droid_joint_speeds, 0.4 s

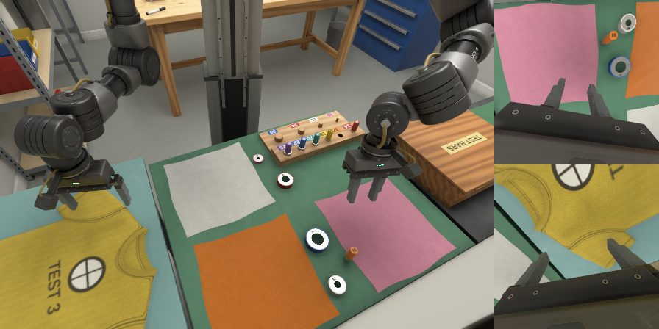R joints 2 0 18 100 -4 -102 -13, 409 -356 879, 0 0 -100, 0 -100 0, 110. L joints 39 38 -65 98 -68 -49 128, 470 256 894, 26 0 -97, 0 -100 0, 43. Torso joints 945. Base. Camera 772 -69 1406, -64 10 -76, 12 99 2

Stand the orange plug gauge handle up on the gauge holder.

[0.00, 0.00, 0.00, -0.01, 0.00, 0.01, 0.00, 0.00, 0.25, -0.34, -0.05, -0.61, 0.10, 0.14, -0.26, 0.61, 0.002, 0.000, 0.000, 0.000]
